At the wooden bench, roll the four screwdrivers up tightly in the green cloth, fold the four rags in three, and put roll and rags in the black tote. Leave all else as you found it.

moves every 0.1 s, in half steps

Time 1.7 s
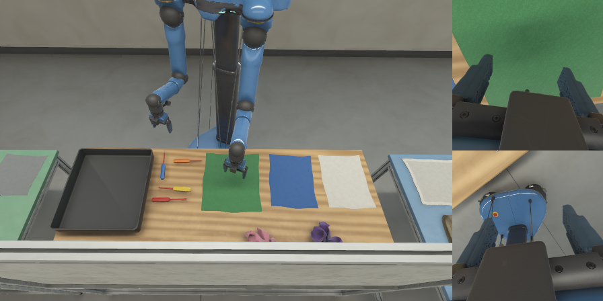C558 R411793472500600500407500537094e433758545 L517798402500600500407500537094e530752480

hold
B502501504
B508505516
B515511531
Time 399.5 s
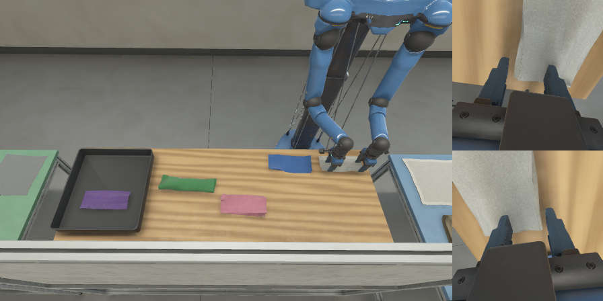C558 R654815423500600501500501400049e627760499 L698814423500600501500499600051e722761499

L500498498
R500498502
hold
L500502500500500500497
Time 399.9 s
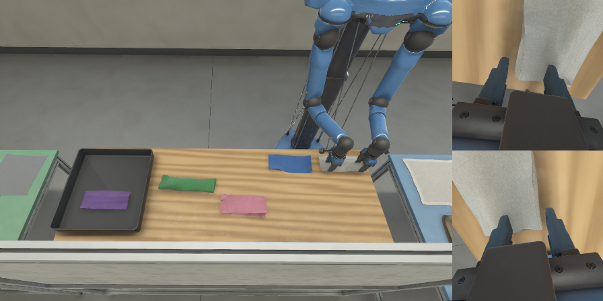C558 R654815424500600500500500400049e627760498 L698814423500600500500500600051e722761499

R500506498502500500500 L500506500
R502512498502500500496 L500510498502500498493
R502516498504502500500 L498518498504500498500
R502518498504502500500 L498522498504502500500
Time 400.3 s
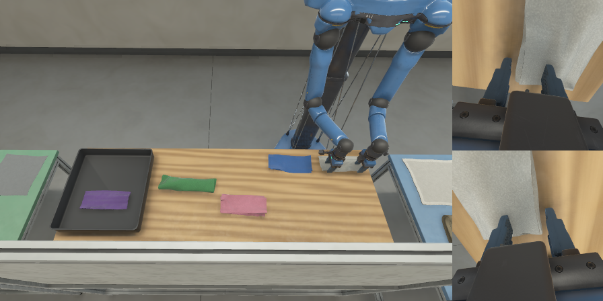C558 R654817423500600503499503400049e627760497 L698817423501600502500498600044e722761498

R500516496502500500500 L500520498
R500514498 L500514498
hold
R500502502 L500502500
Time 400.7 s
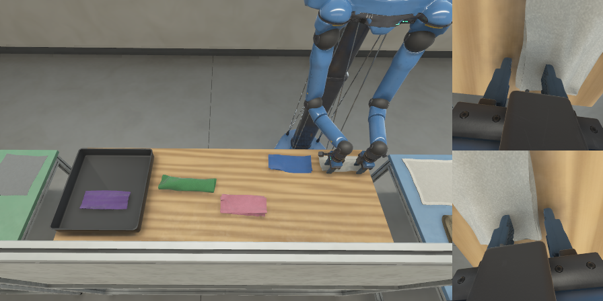C558 R654820423500600504500504400045e627760496 L698820423500600503501497600044e722760497

hold
hold
hold
R500502500 L500502500
R500508500 L500504502
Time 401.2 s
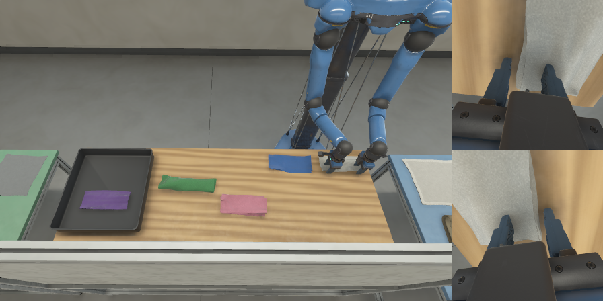C558 R654820423500600503500503400045e627760496 L698821423500600503501497600044e722760497

R500510500 L500504502
R500508500
R500508502 L500502500
L500504498
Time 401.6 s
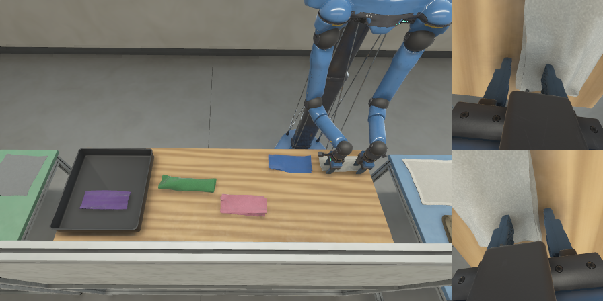C558 R654821423500600503500503400045e628760496 L698821423500600503501497600044e722760497

R500508502500500500495 L500504500502500500496
R500508504 L500504502
R500508506502500500492 L500504504502498500492
R500506508502500500494 L500504506502498500494
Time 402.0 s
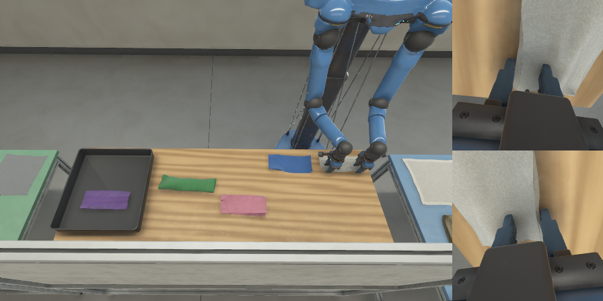C558 R654821424500600505500505400035e628760496 L698821424501600504500496600035e722760497

R500506506502500498493 L500504506500500500493
R500508506 L500504506
R498508506500500500495 L500504506502500500495
R500506508 L500506506
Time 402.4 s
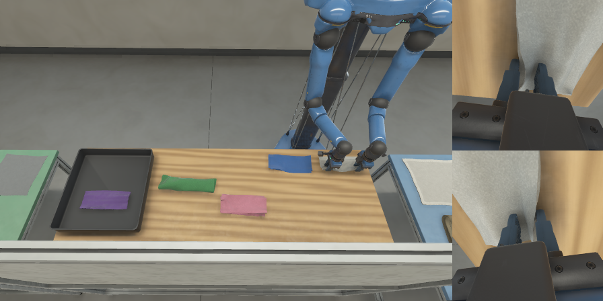C558 R654821425500600505500505400025e627760497 L698821425501600505500495600024e722761498

R500508506502500500495 L500506506502500500495
R498508506
R498508506502500500495 L500506506502500500495
R500506508 L500506508
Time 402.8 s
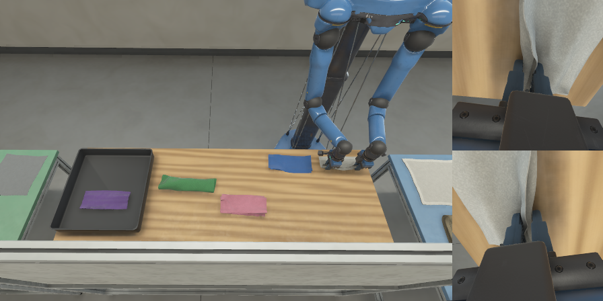C558 R654821426500600507500507400015e627760497 L697821426501600506500494600015e722761498

R500506506502500500494 L500506508502500500494
R498506508 L500506508
R498508508500500500495 L502506508502500500496
R500508510 L502506510
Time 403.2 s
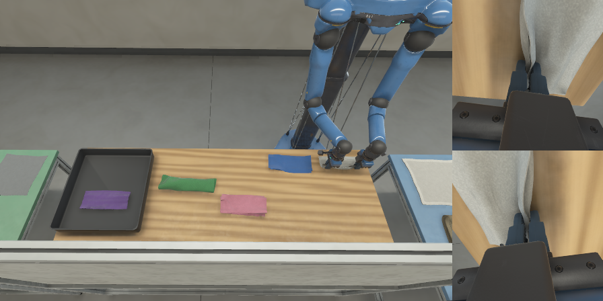C558 R654821427500600506500506400009e627760498 L697821427501600506500494600008e722761499

hold
R498506506 L500506506
R498508506502500500497 L500504504500502500497
R498508504502500500497
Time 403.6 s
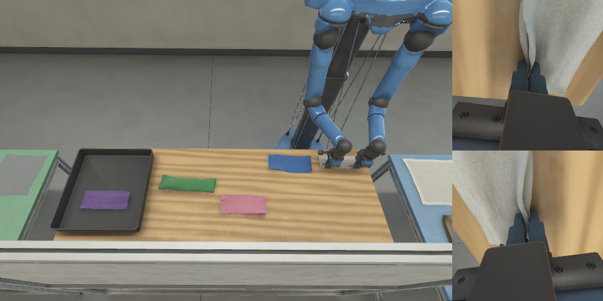C558 R654821427500600506500506400009e627760498 L697821427501600506501494600006e722761499

R498506504502500500497
R498508504502500500497
R498508504500500500497 L502506502502500500497
hold
R498508504502500500497
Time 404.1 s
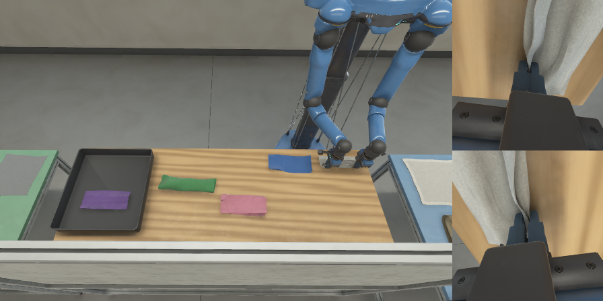C558 R654821427500600506500506400008e627760499 L697821427500600507501493600003e722761499

hold
L500506502500500500497
hold
hold
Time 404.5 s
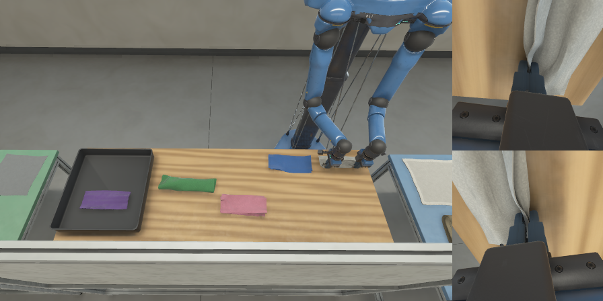C558 R654821427500600507500507400008e627760498 L697821427500600506501494600003e722761499

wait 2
R498504504500500500500 L502502502
R498500504 L502498502500500500500
R498492506498500500497 L500490504498500500500
R498484508496500500500 L500482504496500500500
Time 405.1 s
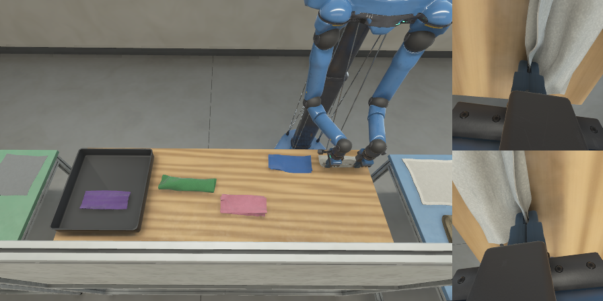C558 R654820428500600506500506400005e626761500 L697820428500600506500494600003e723761500

R498480508496500500500 L500476504494498500500
R500478506496500500497 L502476506
R500478504496500500500 L502478506496500500500
R500478502496500500500 L500480502496500500500
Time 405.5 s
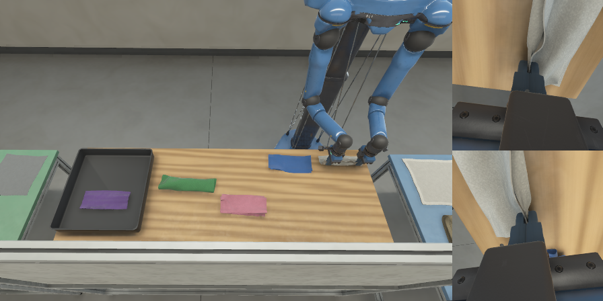C558 R654815429501600502500502400004e626761502 L698815429500600502500498600003e723762503

R500484502 L500484502496500500500
R498490502498500502500 L500490502
hold
L500498500
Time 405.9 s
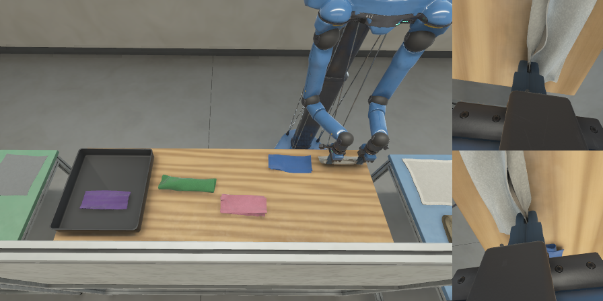C558 R654812429500600501500501400004e625761503 L697812429500600500500500600003e724762504

hold
R500500500
hold
R500494500498500500500 L502494500496500500500
R500484500494500500500 L502484500494500498500
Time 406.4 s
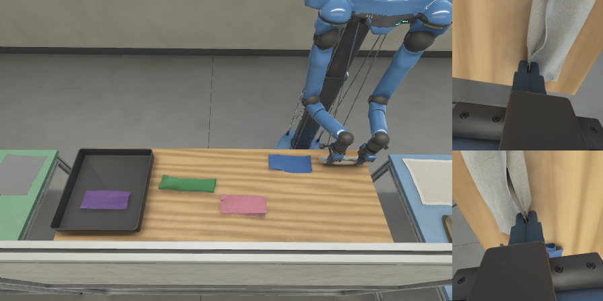C558 R654811429500600499500499400004e625761503 L698811429500600499500501600003e724762504

R500470500488500500500 L500470500488500498500
R500456498482500500500 L500458498482500500500
R500452496480498500500 L500452496480500500500
R500452496482498500500 L500452494482500498500
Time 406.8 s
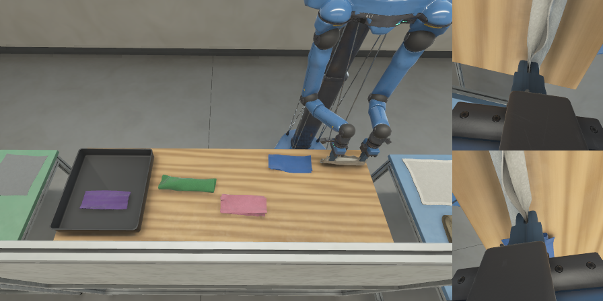C558 R654802429500599487500487401004e624762508 L697802428500599486500514599003e725762509

R498452492482500500500 L500452492482500498500
R496452488482500500500 L498452488482500500500
R492454482484500500500 L494454482484500500500
R488452478484500500500 L490454478484500498500
